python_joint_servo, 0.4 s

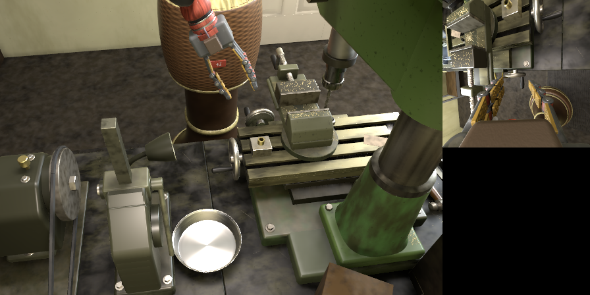R joints 14 -4 51 99 47 40 -51, 514 20 160, 18 43 -88, 1 -90 -44, 60. Torso joints 345. Camera 1274 -130 797, -66 9 -75, 14 99 0
arm.servo_j([0.241, -0.075, 0.885, 1.732, 0.823, 0.693, -0.885])
arm.gripper.move(0.060)
torso.move(0.345)

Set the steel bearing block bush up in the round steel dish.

arm.servo_j([0.038, 0.013, 0.680, 1.706, 0.343, 0.496, -0.314])
